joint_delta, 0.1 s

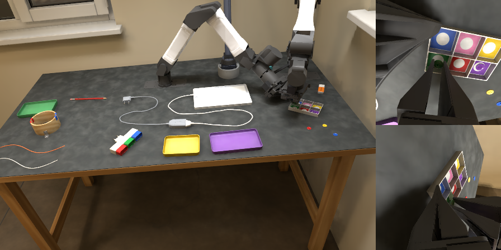R joints 73 37 105 -14 112 107, 250 250 802, 57 60 -56, 40 40 83, 0. L joints 17 8 117 55 90 -14, 302 239 812, 0 0 -100, 52 86 0, 14. Camera 1277 -73 1474, -79 -9 -61, -5 99 -9

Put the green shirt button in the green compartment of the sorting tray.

L504506498497500506499
